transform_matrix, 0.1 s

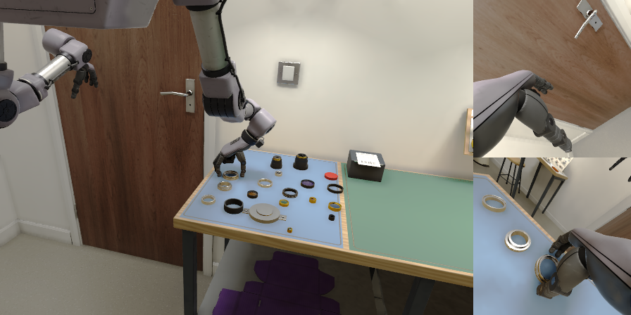R 437 -208 16, 0 0 -100, -21 98 0, 68, tips 15 5 125, 24 87 125, 5 87 125, -11 40 66, -27 38 59. L 419 353 271, 17 30 -94, -98 -2 -18, 96, tips 15 12 123, 26 -105 124, 5 -106 125, -16 -106 122, -40 -102 103. Base. Camera -592 -474 544, 89 21 -40, 25 -97 5
right matrix: -0.977 -0.214 0.002 0.437 -0.214 0.977 0.003 -0.208 -0.003 0.002 -1.000 0.016; gripper: 0.068; thumb: 0.015 0.005 0.125; index: 0.024 0.087 0.125; middle: 0.005 0.087 0.125; ring: -0.011 0.040 0.066; little: -0.027 0.038 0.059
left matrix: 0.071 -0.983 0.167 0.419 -0.954 -0.018 0.299 0.353 -0.291 -0.181 -0.940 0.271; gripper: 0.096; thumb: 0.015 0.012 0.123; index: 0.026 -0.105 0.124; middle: 0.005 -0.106 0.125; ring: -0.016 -0.106 0.122; little: -0.040 -0.102 0.103
base: 0.000 0.000 0.000

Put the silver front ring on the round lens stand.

right matrix: -0.977 -0.214 0.003 0.437 -0.213 0.977 0.002 -0.208 -0.003 0.001 -1.000 0.015; thumb: 0.015 0.005 0.124; index: 0.024 0.088 0.125; middle: 0.005 0.089 0.125; ring: -0.011 0.039 0.066; little: -0.027 0.038 0.060
left matrix: 0.071 -0.983 0.167 0.419 -0.954 -0.018 0.298 0.353 -0.290 -0.180 -0.940 0.271
